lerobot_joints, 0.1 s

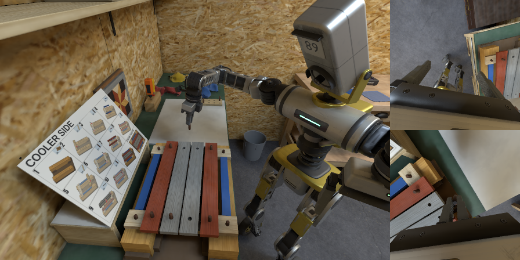R joints 64 83 -49 119 85 -105 90, 359 -397 220, 9 -14 -99, -83 -56 0, 10. L joints 135 53 -104 98 -60 109 -106, 388 263 389, 0 0 -100, 46 -89 -1, 110. Torso joints 469. Base. Camera 729 268 737, -41 -69 -60, -85 52 -1
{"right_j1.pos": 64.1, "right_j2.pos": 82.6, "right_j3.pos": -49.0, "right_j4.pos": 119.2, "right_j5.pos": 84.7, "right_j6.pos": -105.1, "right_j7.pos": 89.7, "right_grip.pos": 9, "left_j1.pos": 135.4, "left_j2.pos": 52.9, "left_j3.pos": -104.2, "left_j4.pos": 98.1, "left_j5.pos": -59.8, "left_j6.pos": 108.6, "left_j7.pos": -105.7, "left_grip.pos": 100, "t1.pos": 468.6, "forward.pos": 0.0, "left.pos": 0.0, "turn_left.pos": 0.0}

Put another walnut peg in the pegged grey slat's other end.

{"right_j1.pos": 68.2, "right_j2.pos": 70.0, "right_j3.pos": -50.9, "right_j4.pos": 114.6, "right_j5.pos": 80.4, "right_j6.pos": -110.6, "right_j7.pos": 94.4, "right_grip.pos": 0, "left_j1.pos": 135.4, "left_j2.pos": 52.8, "left_j3.pos": -104.2, "left_j4.pos": 98.0, "left_j5.pos": -59.7, "left_j6.pos": 108.7, "left_j7.pos": -105.8, "left_grip.pos": 100, "t1.pos": 468.0, "forward.pos": 0.0, "left.pos": 0.0, "turn_left.pos": 0.0}
